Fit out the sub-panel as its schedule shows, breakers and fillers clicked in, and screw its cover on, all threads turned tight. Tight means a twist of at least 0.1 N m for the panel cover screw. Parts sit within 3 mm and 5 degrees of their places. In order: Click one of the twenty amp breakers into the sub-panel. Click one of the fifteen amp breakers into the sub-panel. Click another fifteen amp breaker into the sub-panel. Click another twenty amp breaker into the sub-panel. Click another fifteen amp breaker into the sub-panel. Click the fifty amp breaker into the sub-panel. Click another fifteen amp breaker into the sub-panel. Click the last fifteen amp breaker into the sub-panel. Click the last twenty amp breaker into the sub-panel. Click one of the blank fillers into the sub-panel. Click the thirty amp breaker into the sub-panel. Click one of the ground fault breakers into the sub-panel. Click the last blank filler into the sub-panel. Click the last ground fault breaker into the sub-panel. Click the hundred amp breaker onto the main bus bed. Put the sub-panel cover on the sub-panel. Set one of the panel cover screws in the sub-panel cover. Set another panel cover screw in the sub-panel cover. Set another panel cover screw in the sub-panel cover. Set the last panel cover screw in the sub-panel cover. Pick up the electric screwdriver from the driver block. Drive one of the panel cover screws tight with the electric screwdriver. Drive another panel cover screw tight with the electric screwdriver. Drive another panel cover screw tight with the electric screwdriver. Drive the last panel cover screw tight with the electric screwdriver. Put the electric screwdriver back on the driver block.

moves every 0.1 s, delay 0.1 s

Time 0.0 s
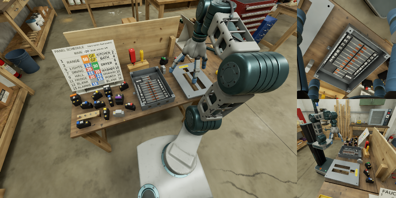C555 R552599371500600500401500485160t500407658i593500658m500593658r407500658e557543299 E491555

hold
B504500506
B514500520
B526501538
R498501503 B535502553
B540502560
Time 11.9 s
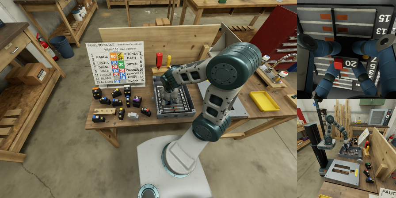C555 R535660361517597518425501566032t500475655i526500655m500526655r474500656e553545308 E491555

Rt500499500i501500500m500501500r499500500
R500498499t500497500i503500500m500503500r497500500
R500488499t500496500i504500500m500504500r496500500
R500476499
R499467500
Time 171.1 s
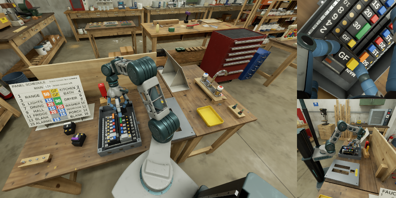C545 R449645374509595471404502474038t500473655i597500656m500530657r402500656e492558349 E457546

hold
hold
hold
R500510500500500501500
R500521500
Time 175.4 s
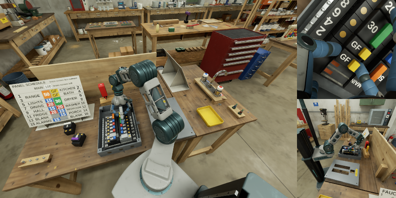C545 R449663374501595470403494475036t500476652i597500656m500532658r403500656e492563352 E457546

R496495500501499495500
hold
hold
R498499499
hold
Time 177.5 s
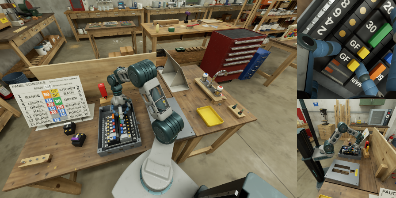C545 R449663374504596473403497475037t500475654i597500656m500531658r403500656e492562350 E457546

R500503500
hold
hold
R500510500t500515493i501500500m500465480r499500500
R500517500t500524486m500453467
R500518500t500525485m500452465
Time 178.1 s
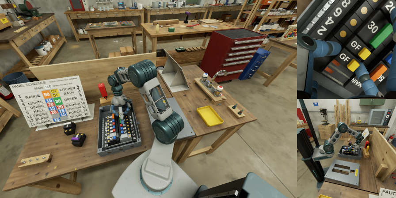C545 R449663374502596473403495475037t500475653i598500655m500532657r402500655e491563351 E457546

Rt500525486m500451465r501500500
Ri499500500
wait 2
R499505500
R499497500
R499495500
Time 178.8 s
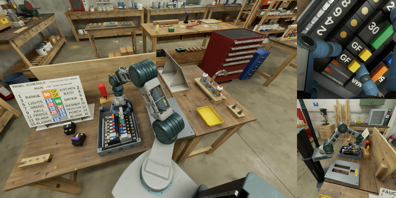C545 R449663374501596473403494475037t500477652i597500656m500532657r403500656e492562351 E457546

hold
hold
hold
hold
R499498500t500522488i503500499m500454469r497500499
R500500501t500509496i513500493m500471485r489500495
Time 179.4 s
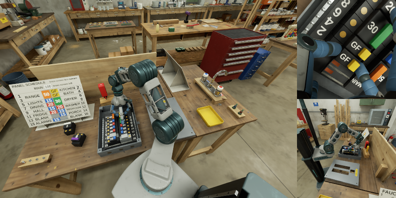C545 R449663374502596473403495475037t500476653i597500656m500532658r403500655e492562350 E457546

Rt500494503i516500491m500494497r481500489
R500498501t500489504i519500487m500504499r481500488
R500487500t500487505i516500488r484500488
R500475500t500488503i512500491m500505500r493500495
R498465500501501500500t500497501i505500496m500502501r493500494
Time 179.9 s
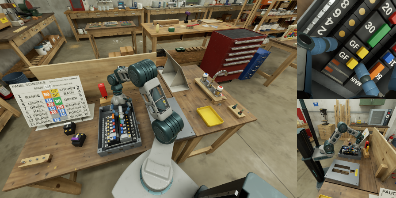C545 R449661374503596473403496475048t500466657i618500643m500534657r385500646e492562350 E457546

R493463499501504500500t500501500i503500498r491500492
R473475493502513500500r495500495
R453490488503523501500r497500497
R441499485504529501500
R439501485505530501500e474501491
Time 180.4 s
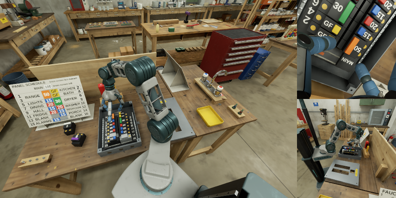C545 R435647371496597477400496498053t500464658i624500638m500536658r376500638e490557345 E457546

R439501485506530501500
R439502484506530501500
R438502484506530500500
R438502484506530499500
R438502484505530498500
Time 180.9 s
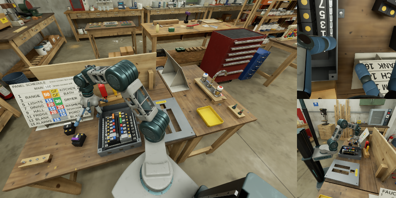C545 R403648363488599492414494550053t500464658i624500638m500536658r376500638e473558340 E457546

R438502484505530498500
R438502485505530497500
R439502485505530497500
R441505486505529497500
R447510487504526497500
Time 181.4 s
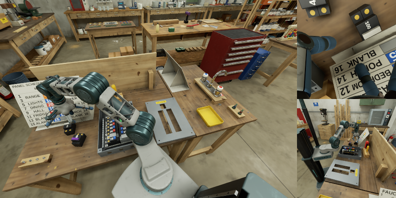C545 R371649356493600505452492588053t500464658i624500638m500536658r376500638e445566331 E457546

R465518491503517498500
R483523496502508499500
R496516501501503500500
hold
hold
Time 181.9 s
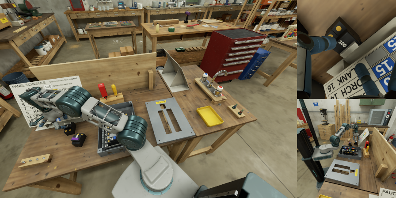C545 R358657353498600509473491596053t500464658i624500638m500536658r376500638e426578325 E457546

hold
hold
hold
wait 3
R501513500e500509504
R501525500e499512505
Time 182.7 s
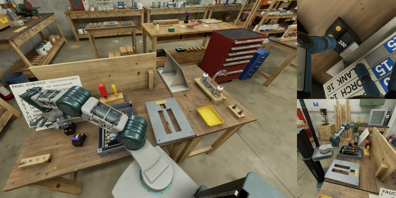C545 R358657353497600509472490596053t500464658i624500638m500536658r376500638e427578325 E457546

R501528501
R500523500
R500514499
hold
hold
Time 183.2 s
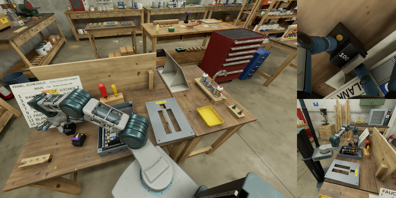C545 R358668352498600509472491596052t500465657i624500638m500536658r376500638e425583327 E457546

Rt500512500m500487500
Rt500504499i499500501m500492498r502500502
Rt500512495i496500503m500481492r506500505
R500502501t500515492i493500506m500473486r507500506
Rt500516493i493500506m500473486r507500505
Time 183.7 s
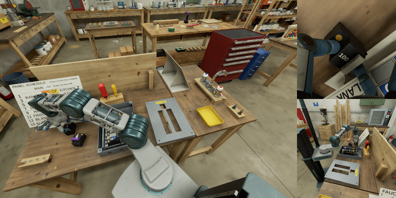C545 R358669353498600509472491596035t500473655i622500640m500527656r379500641e426583327 E457546

Ri493500505r507500505
Ri493500505r507500505
Ri493500505r507500505
Ri493500505r507500505
Ri493500505r507500504
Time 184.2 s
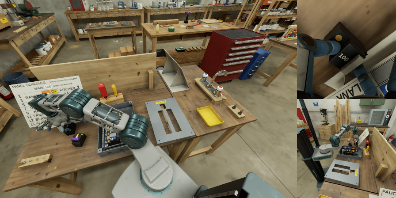C545 R358669353498600509472491596034t500474655i612500647m500527656r388500647e426583327 E457546

R500492500i493500504r507500504
R500478500i494500504r508500504
R500464500
R500454500t500516493i496500502r505500503
R500450500i499500500r504500502
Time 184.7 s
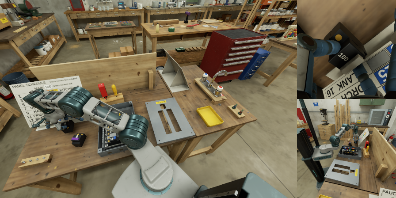C545 R358658353497600509472490596034t500473655i603500654m500526656r399500654e427580326 E457546

R500449500
R503452501500502499500i499500500r502500501
R508454503500505499500i497500501
R520464507500512500500
R537481513500521500500i497500501
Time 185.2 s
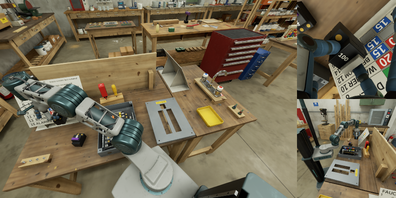C545 R360633354498600509477491597034t500473655i600500655m500526656r403500656e426572320 E457546

R552495520500528499500
R557502523500531499500
R556505520500532499500
R557506521499533500500
R557505523499533500500e549488517
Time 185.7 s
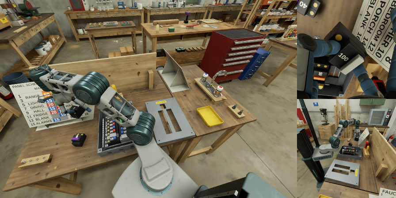C545 R387632364503600509529490595034t500473655i597500656m500526656r403500656e447564329 E457546

R556505523499532500500e546489515
R555505521499532500500
R557505522499533500500
R557505522499532500500
R555507521499532500500
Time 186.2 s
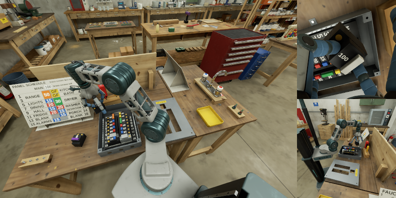C545 R417635375507600505577491563034t500473655i597500656m500526656r403500656e471559336 E457546

R549511520500529500500
R538520515500522500500
R523527509500514500500
R511529504
R504523502500502500500
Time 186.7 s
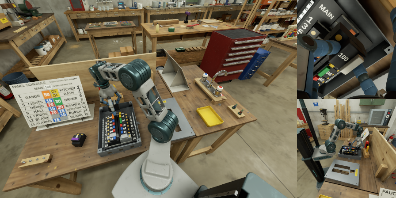C545 R437645383508600502596492527034t500473655i597500656m500526656r403500656e486557340 E457546

R501512500
R500502500
R500499500500500500500
hold
R500500500
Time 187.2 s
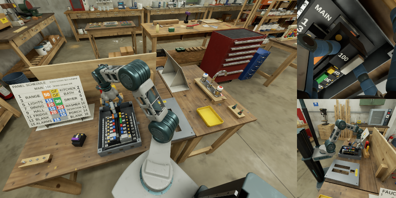C545 R437650383508600502596492527034t500473655i597500656m500526656r403500656e485558341 E457546

R501508500
R501519500500500501500
R501524500
R500522500500500501500
R500518500
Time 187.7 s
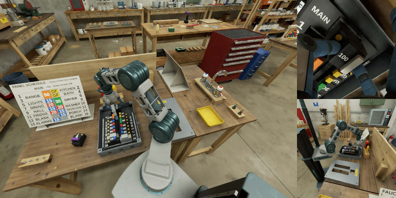C545 R437658383507600502596492527034t500473655i597500656m500526656r403500656e484560342 E457546

R500515500
R501510500
hold
hold
R500509500t500520490i501500500m500470484r499500500
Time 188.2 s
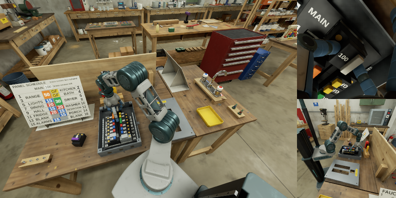C545 R437663383507600502596493527034t500473655i597500656m500526656r403500656e482562344 E457546

R500516500t500529483m500458471e498509503
R501516500m500456468
hold
Ri499500500m500455468r501500500
hold
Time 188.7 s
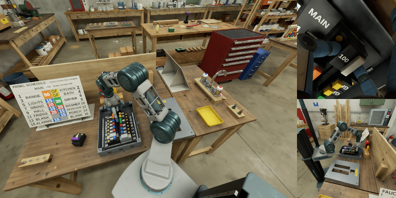C545 R437664384506600502596494527032t500475654i598500656m500527655r402500656e482563345 E457546

hold
R501505500
R501497500
R501495500
hold
hold
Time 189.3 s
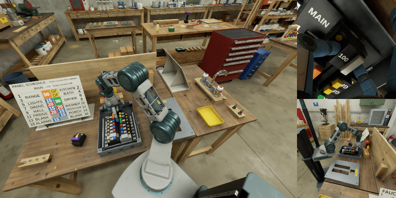C545 R437663383507600502596493527033t500474655i597500656m500526656r403500656e483562344 E457546

Rt500529483
hold
R500498500t500516493m500475487
R500500500t500499500m500500499
Rt500498500m500502500
R500501500t500497500m500503500
R500495500t500498500m500502500
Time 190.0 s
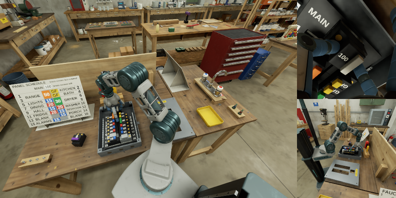C545 R437663383507600502596493527038t500471655i597500656m500529656r403500656e483562344 E457546

R500483500t500498500i502500499m500503500r498500499
R500472500i505500498r495500498
R500465500t500497501i513500493m500503501r485500491
R503462497t500497502i515500491m500503501r482500489
R509461493500500501500t500497502i514500491m500503501r483500488
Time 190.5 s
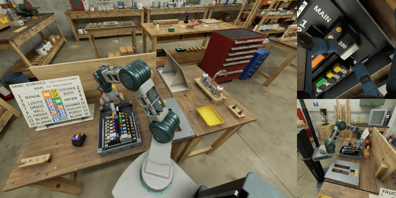C545 R437651383507600502596493527045t500468656i605500652m500532656r394500651e485559342 E457546

R519470485499500503500t500498501i512500492m500503501r487500491
R531487476498500504500t500498500i509500493r491500493
R535501474498500504500i508500494
R529504478498500504500t500499500
R518503485r499500499
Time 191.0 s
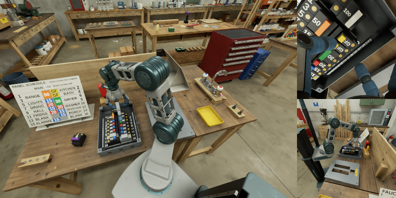C545 R450642373501600501596499527051t500465657i622500640m500535658r377500639e501551333 E457546

R508502493i501500499
Ri501500499
hold
hold
hold
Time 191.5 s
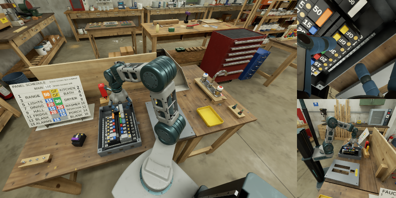C545 R453642370499600500596501527052t500464657i624500638m500535658r376500638e507550330 E457546

B498500496
B495500489
B491500481
B487500473
R501500500 B484501466
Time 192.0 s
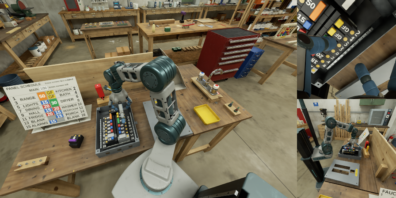C545 R453642370500600499596501527052t500464657i624500638m500535658r376500638e505550330 E457546

B481501460
B477501455
B474501449
R501499500 B472502442
B469502437
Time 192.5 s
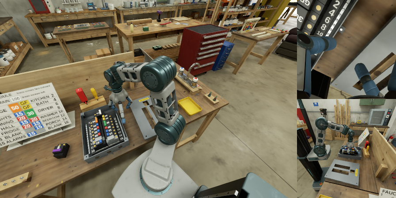C545 R453642370499600499596501527052t500464657i624500638m500535658r376500638e504550331 E457546

B467502434
B465502430
B463503425
B462503422
B461503421
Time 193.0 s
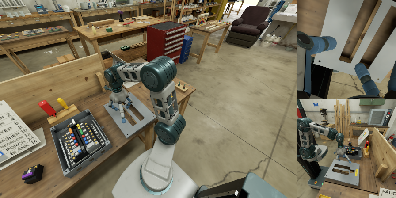C545 R454642371499600499596501527052t500464657i624500638m500535658r376500638e503550331 E457546

B460503420
R500500500 B459503419
B459503418
B460503418
B461503419
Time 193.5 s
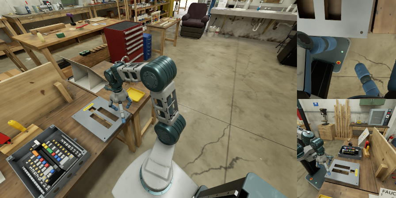C545 R454642371499600499596501527052t500464657i624500638m500535658r376500638e503550331 E457546

B461503422
B462503425
B464503428
B466503432
B468503436
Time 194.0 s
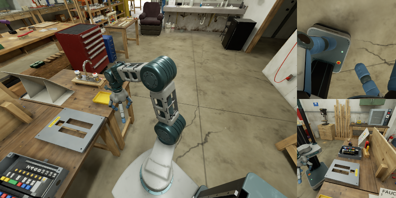C545 R454642371499600499596501527052t500464657i624500638m500535658r376500638e504550331 E457546

B471503442
R499500499 B474502448
B476502455
B479502459
B483502465
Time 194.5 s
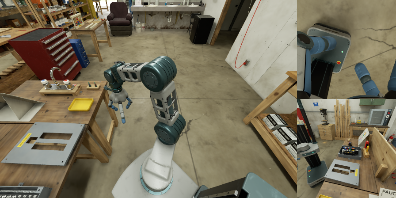C545 R453642371499600499596501527052t500464657i624500638m500535658r376500638e505550331 E457546

B486501472
B490501479
B493501485
R498500500
hold
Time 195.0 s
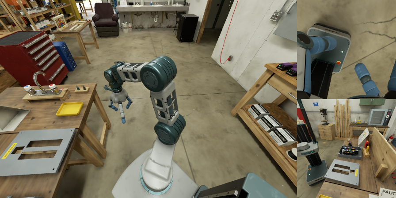C545 R453642370499600499596501527052t500464657i624500638m500535658r376500638e506550330 E457546

hold
hold
R501500500
hold
hold
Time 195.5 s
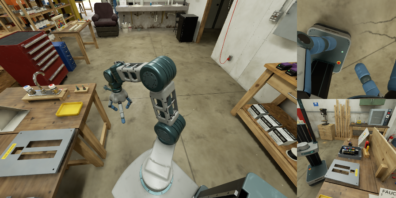C545 R453642370499600499596501527052t500464657i624500638m500535658r376500638e506550330 E457546

hold
hold
hold
E503500
E518501
E544502
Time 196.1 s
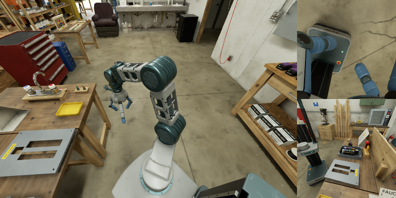C545 R454642371499600499597501526052t500464657i624500638m500535658r376500638e507550330 E457546

E575502
E605503
E630504
E648505
E656505
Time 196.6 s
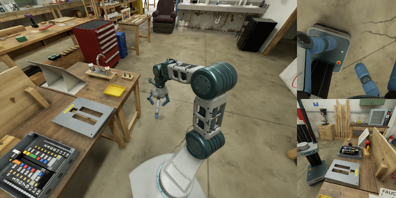C546 R527642375499600500597501477052t500464657i624500638m500535658r376500638e554549314 E486547

E655505
E644504
E624504
E597503
E564502
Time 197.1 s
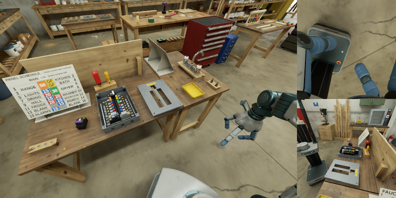C548 R621641312499600500553501415052t500464657i624500638m500535658r376500638e597549250 E531548

hold
hold
hold
hold
hold
hold
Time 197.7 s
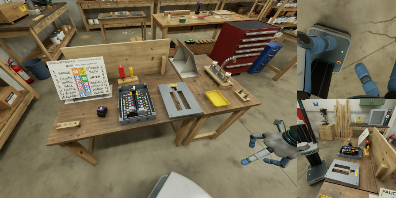C548 R633641291499600501538501407052t500464657i624500638m500535658r376500638e599549233 E540548

hold
Rt500497501i499500501m500503501r501500501
Rt500483505i492500507m500517504r508500507
Rt500465505i481500514m500538505r519500514
Rt500454500i474500516m500549500r526500516
Rt500460496i477500513m500542496r523500513
Rt500477495
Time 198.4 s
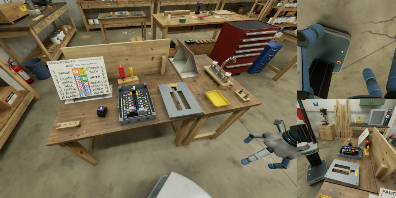C548 R633641291499600501538501407102t500438663i612500648m500560663r388500648e599549233 E540548

hold
Rm500504498
Rr501500500
R497500503500496500500t500511500i487500500m500489499r512500500
R493501509500488500500r512500500
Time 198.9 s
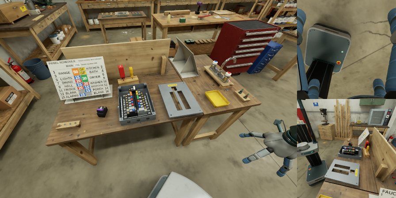C548 R633641291499600501538501407160t500407658i594500657m500593658r406500658e599549233 E540548

R487502517500479500500t500510499i489500499m500489499r511500499
R483504522499472500500t500510499i490500499m500489499r510500499
R480504525499467500500t500511500i489500500m500488500r511500500
R479504526499466500500t500512500i488500500m500487500r512500500
R479503526500466500500t500512500i488500500m500487500r512500500
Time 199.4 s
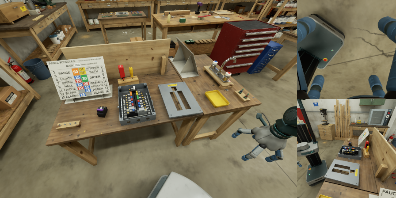C548 R626643299499600499571500430131t500425657i576500657m500575657r424500657e599549239 E540548

R479504526500466500500t500512500i488500500m500487500r512500500
R479503526500466500500t500503500i494500500m500494500r505500500
R479504526500466500500t500516499i475500498m500475498r525500498
R479504526500466499500t500505500i493500500m500493500r507500500
R479504526500466499500t500520497i472500495m500473495r528500495
